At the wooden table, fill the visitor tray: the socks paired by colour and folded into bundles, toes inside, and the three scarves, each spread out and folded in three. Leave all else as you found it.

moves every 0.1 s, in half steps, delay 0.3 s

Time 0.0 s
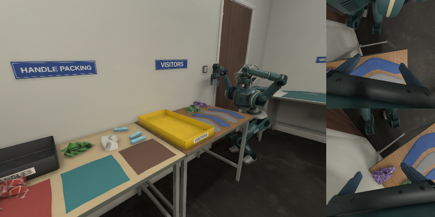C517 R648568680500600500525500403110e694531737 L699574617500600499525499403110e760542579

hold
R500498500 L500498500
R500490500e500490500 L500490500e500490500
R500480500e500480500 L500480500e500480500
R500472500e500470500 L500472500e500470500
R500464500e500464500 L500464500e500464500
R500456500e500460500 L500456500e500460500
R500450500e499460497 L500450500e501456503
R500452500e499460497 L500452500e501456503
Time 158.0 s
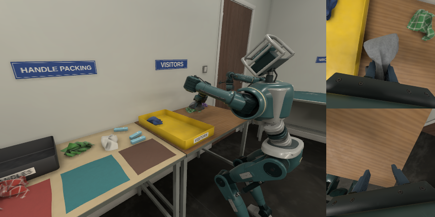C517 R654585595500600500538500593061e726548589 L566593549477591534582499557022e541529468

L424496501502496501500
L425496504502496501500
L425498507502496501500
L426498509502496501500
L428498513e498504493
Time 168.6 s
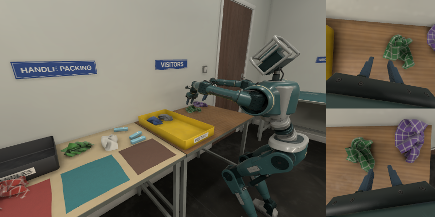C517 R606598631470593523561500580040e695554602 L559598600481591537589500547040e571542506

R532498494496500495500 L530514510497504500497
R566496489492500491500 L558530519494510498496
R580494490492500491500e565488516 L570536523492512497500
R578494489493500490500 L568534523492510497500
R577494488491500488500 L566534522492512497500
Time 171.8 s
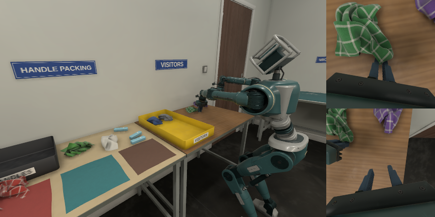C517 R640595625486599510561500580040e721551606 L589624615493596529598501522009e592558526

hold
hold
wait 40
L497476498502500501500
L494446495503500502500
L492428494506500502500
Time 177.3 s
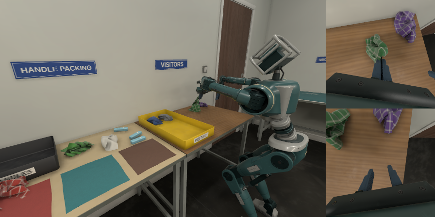C517 R640595626486599510561500580040e721551606 L587583611490589545597500522002e579536514

L502416484515500504500
L500416483515500504500e491460466
L500418483515500504500e494460468
L503418482513500502500
L503420482514500501500
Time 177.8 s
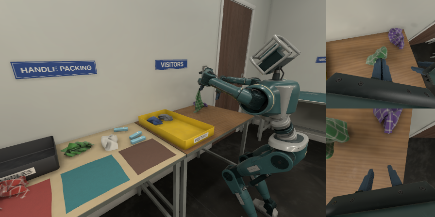C517 R640595626486599510561500580040e721551606 L588560607486581557597500522002e575525504

L502420481516500502500
L503420480515502504500
L503418480515500504500
L506420479515500504500
L506422479515500504500
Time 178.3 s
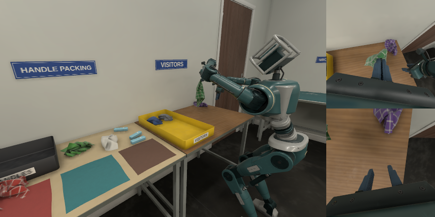C517 R640595626486599510561500580040e721551606 L589537601485571568598500522002e574517496

L504426481513500502500
L502454487509500502500
hold
hold
hold
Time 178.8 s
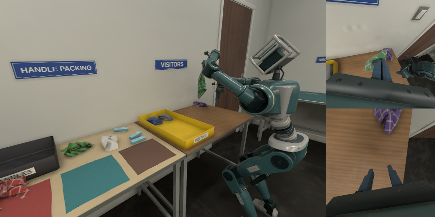C517 R640595626486599510561500580040e721551606 L590518596483562577598500522002e574511490

hold
hold
hold
hold
hold
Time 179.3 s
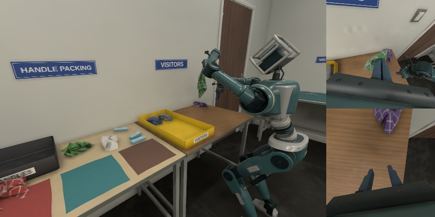C517 R640595626486599510561500580040e721551606 L590518596483562577598500522002e574511490

hold
hold
hold
hold
hold
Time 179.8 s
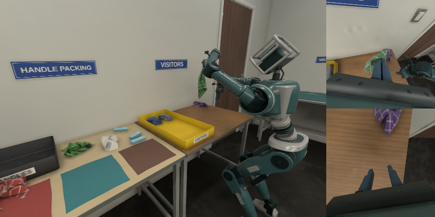C517 R640595626486599510561500580040e721551606 L590518596483562577598500522002e574511490

hold
hold
hold
hold
hold
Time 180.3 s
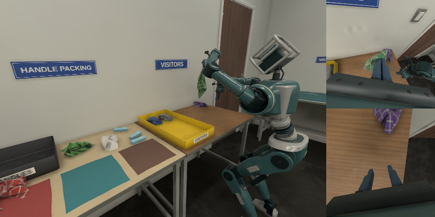C517 R640595626486599510561500580040e721551606 L590518596483562577598500522002e574511490

hold
hold
hold
hold
hold
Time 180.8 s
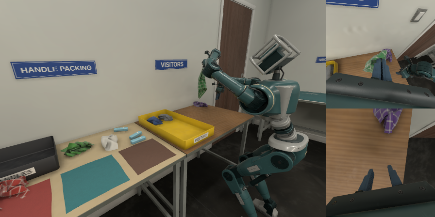C517 R640595626486599510561500580040e721551606 L590518596483562577598500522002e574511490

hold
hold
hold
hold
hold
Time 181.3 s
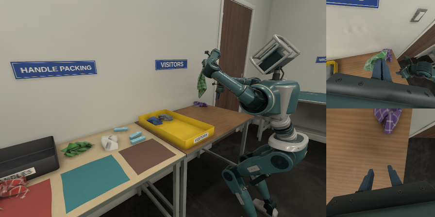C517 R640595626486599510561500580040e721551606 L590518596483562577598500522002e574511490

hold
hold
hold
hold
hold
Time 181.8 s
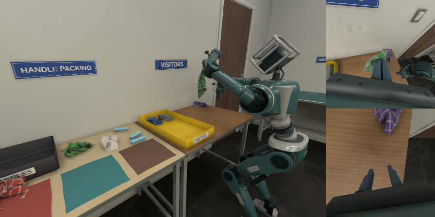C517 R640595626486599510561500580040e721551606 L590518596483562577598500522002e574511490

hold
hold
hold
R496492492501490506503 L500504493
R491484486500478513505 L500510487498500499500
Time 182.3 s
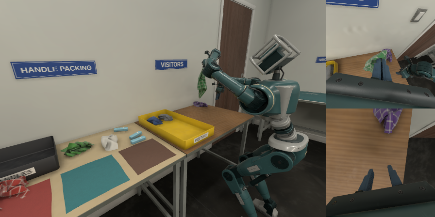C517 R640595626486599510561500580040e721551606 L590518596483562577598500522002e574511490

R490480483501474516500 L500510483497500500500
R490482483501474516503 L500512483497500500500
R490482483500474517500 L499510484497500500500
R488480483500472517500 L499512484496500499500e497496488
R489480484501472516500 L500512483
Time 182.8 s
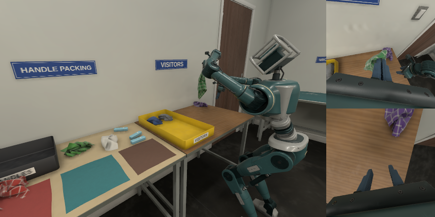C517 R638592622474596507545505589048e725552606 L590520593483563576598500522002e573512487

R489482482500472517505 L500510483498500499500
R490482483500472517500 L499510484497500500500
R490482483500472517500 L501512486496500499500
R490480483500472517500 L499512484
R490482483500472517505 L500512483498500499500
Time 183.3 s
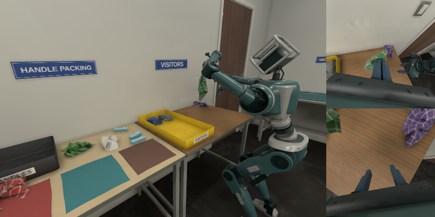C517 R635586617459591498518511598053e730554606 L590523588483565574598500522002e571512484

R489480482500472517500 L500512483497500500500
R490482483501472516500 L499510484496500499500
R489482484500472517500 L499510484
R488482483500472517505 L500512483497500500500
R489480482500472517500 L500512483497500500500
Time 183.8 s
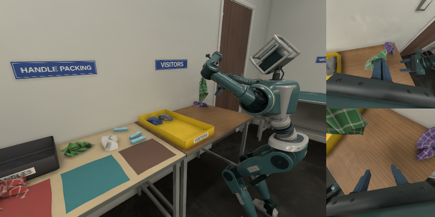C517 R632581612446582483487511598058e732556606 L590526584484567572597500522002e569513481

R490480483500472517500 L500510483
R490482483501474516500 L499510484497500498500
R490482483501474516505 L499512484496500499500
R490482483501474516500 L499512484
R489482482500474517500 L502512484497500500500
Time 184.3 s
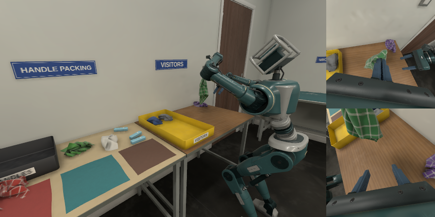C517 R629575607440573468460507591067e731559606 L591530579484569571598500522002e568514477

R489482482498474516500 L502510484
R491482486499476514500 L499510484498500499500
R494488491501486508500 L499506492498500499500
R498496496500496503503 L500502497
R500500500
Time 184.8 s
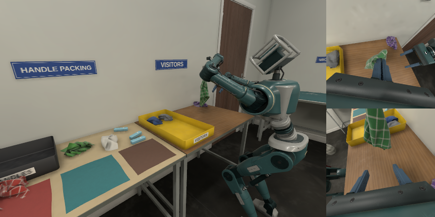C517 R627571603439565454440501580068e727562606 L591532575484570569598500522002e566515474

hold
hold
hold
hold
hold
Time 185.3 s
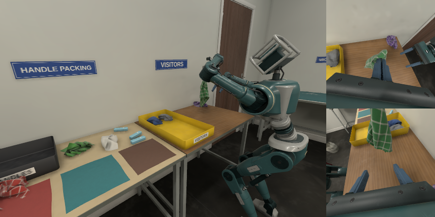C517 R627570602439564453439500579071e726562606 L591533575484571569598500522002e566515474

hold
hold
hold
hold
hold
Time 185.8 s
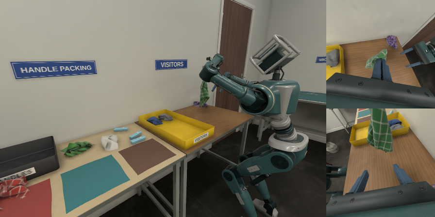C517 R627570602439564453439500579071e726562606 L591533575484571569598500522002e566515474

hold
hold
hold
hold
hold
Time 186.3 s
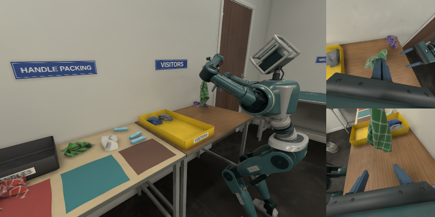C517 R627570602439564453439500579071e726562606 L591533575484571569598500522002e566515474

hold
hold
hold
hold
hold
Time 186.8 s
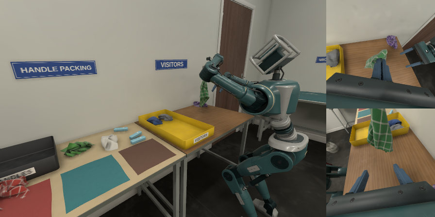C517 R627570602439564453439500579071e726562606 L591533575484571569598500522002e566515474

hold
hold
hold
hold
hold
hold
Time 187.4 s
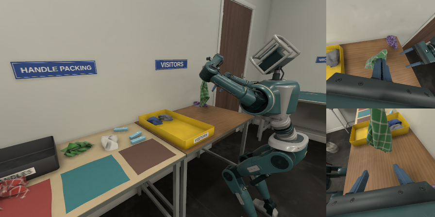C517 R627570602439564453439500579071e726562606 L591533575484571569598500522002e566515474

hold
hold
R500502497 L500500500500510500500
R500504497 L497500500499522502500
R500506497 L496500502499526502500
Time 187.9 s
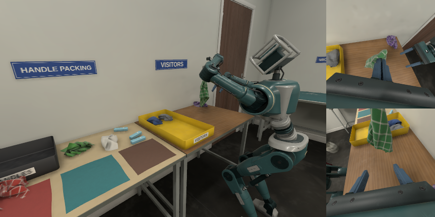C517 R627570602439564453439500579071e726562606 L591533575484571569598500522002e566515474

R498504496 L497498500498526499500
R498504496 L498500499498526499500
R498504496 L497498500500526500500
R498504496 L496500502500526500500
R500504497 L497498500500526500500
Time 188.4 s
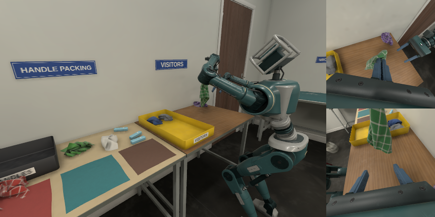C517 R626571602439564453439500579071e726563606 L590533575500572570600500499002e563520473

R500504497 L497500500499526502500
R500504497 L497500500497526500500
R500504497 L499500502497526500500
R498504496 L497500500500526500500e498508509
R498504496 L497500500500526500500
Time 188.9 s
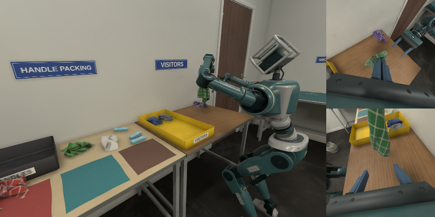C517 R626573600439564453439500579071e726563606 L589533575519573566596501472002e561525474

R498504496 L497500500499526502500
R500504497 L497500500497528500500
R500504497 L497500500498526499500
R498504496 L497500500500526500500
R498504496 L497500500499526502500
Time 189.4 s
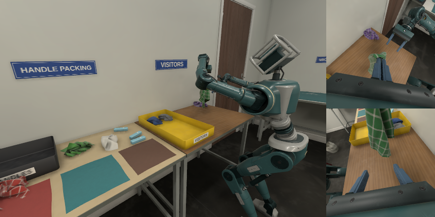C517 R626574600439564453439500579071e727564606 L589533575533573559587501451002e561528478

R500504497 L496500502499526502500
R500504497 L496500502499526502500
R500504497 L497500500497524500500
R498504496 L499500502498522499500
L499500502500514500500
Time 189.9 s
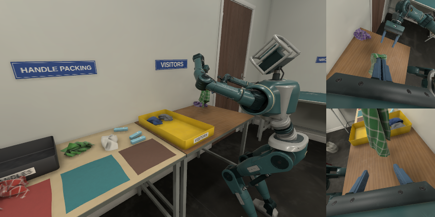C517 R625575599439564453439500579071e727564606 L588533575546574549572501431002e562529484

hold
hold
R500500500
hold
hold
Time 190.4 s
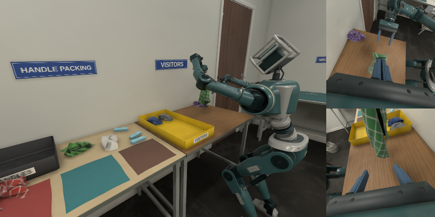C517 R625575598439564453439500579071e727564606 L588533575551574543564500423002e563530488

hold
hold
hold
hold
hold
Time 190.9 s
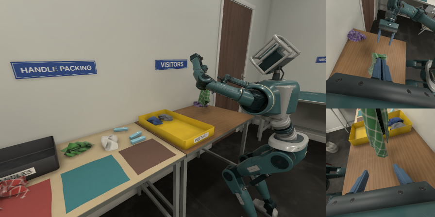C517 R625575598439564453439500579071e727565606 L588533575551574543564500423002e563530488

hold
hold
hold
hold
hold
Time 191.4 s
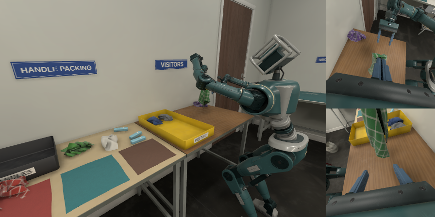C517 R625575598439564453439500579071e727564606 L587533575551574543564500423002e563530488

hold
hold
hold
hold
hold
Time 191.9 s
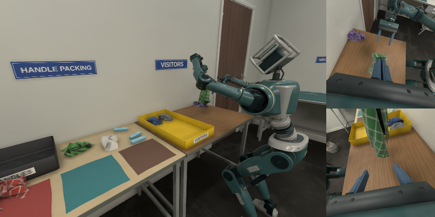C517 R625575598439564453439500579071e727564606 L587533575551574543564500423002e563530488

hold
R480520497499500502497
R456540495498500503496e470514500
R449546492
R451542488499500502500
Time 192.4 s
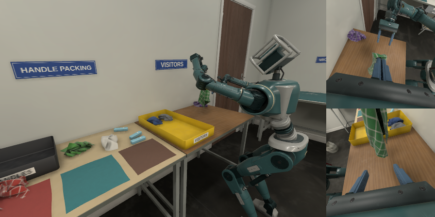C517 R624577598439564453439500579070e726565606 L588533575551574543564500423002e563530488

R454540485499500502500
R456538482499500502497
R458534479
R460532477
R459530474
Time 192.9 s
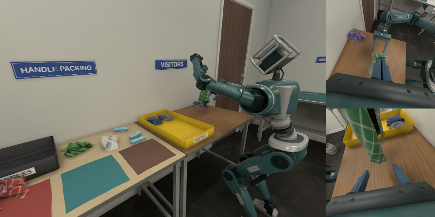C517 R610588594438562451438500579064e715570605 L587533575551574543564500423002e563530488

R462526474
R478516483
hold
R500500500
hold
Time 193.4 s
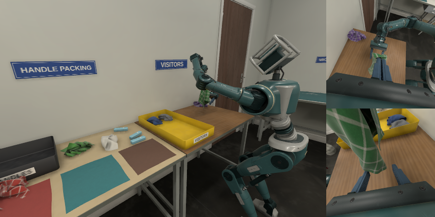C517 R601596588438562451438500579064e708573603 L587533575551574543564500423002e563530488

hold
hold
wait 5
R496502499500500500495
R491502496500500500491
R489502494
